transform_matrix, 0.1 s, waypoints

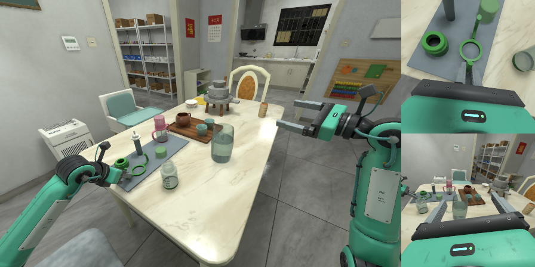R 605 -214 1079, 66 75 -7, 73 -61 30, 110. L 527 374 800, 64 -15 -76, -24 -97 0, 11. Base. Camera 143 12 1264, 85 11 -52, 13 -99 0
right matrix: -0.178 0.731 0.659 0.605 0.248 -0.614 0.749 -0.214 0.952 0.297 -0.072 1.079; gripper: 0.110
left matrix: 0.734 -0.239 0.636 0.527 -0.184 -0.971 -0.152 0.374 0.654 -0.005 -0.757 0.800; gripper: 0.011
base: 0.000 0.000 0.000

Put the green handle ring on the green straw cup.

right matrix: -0.179 0.731 0.659 0.605 0.248 -0.614 0.749 -0.214 0.952 0.297 -0.071 1.080
left matrix: 0.731 -0.241 0.639 0.527 -0.183 -0.970 -0.157 0.375 0.658 -0.002 -0.753 0.800; gripper: 0.000
base: 0.000 0.000 -0.001
